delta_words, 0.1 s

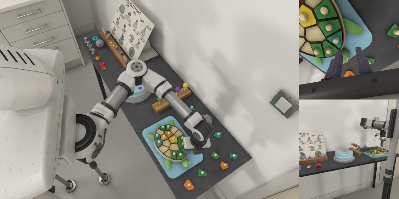R 206 960 356, 0 100 0, 100 0 6, 29. Base. Camera 1828, 0 83 56, 100 0 0

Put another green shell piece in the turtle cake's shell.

R right 32 down 16 near 49 cw 1 B500500500
